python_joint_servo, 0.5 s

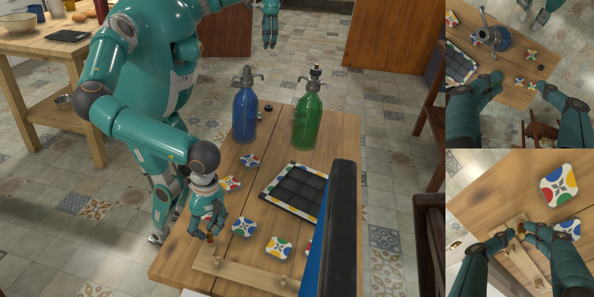R joints 61 75 -52 68 88 -78 -65, 516 -509 57, 1 1 -100, 33 94 1, 14, tips 0 -16 145, 12 14 147, -12 16 147. L joints 113 56 -62 106 -69 104 -158, 412 97 350, 0 0 -100, -54 84 0, 56, tips 0 37 145, 12 -36 146, -12 -36 146. Torso joints 452. Base. Camera 798 -975 708, -37 72 -59, 89 46 1
right.servo_j([1.071, 1.315, -0.907, 1.191, 1.527, -1.368, -1.134])
right.gripper.move(0.014)
right.move_thumb(0.000, -0.016, 0.145)
right.move_index(0.012, 0.014, 0.147)
right.move_middle(-0.012, 0.016, 0.147)
left.servo_j([1.980, 0.979, -1.077, 1.847, -1.203, 1.810, -2.759])
left.gripper.move(0.056)
left.move_thumb(0.000, 0.037, 0.145)
left.move_index(0.012, -0.036, 0.146)
left.move_middle(-0.012, -0.036, 0.146)
torso.move(0.452)
base.move(0.000, 0.000, 0.000)

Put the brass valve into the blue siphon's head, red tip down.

right.servo_j([1.070, 1.316, -0.907, 1.193, 1.528, -1.368, -1.133])
right.gripper.move(0.000)
right.move_thumb(0.000, -0.008, 0.145)
right.move_index(0.012, 0.004, 0.147)
right.move_middle(-0.012, 0.007, 0.147)
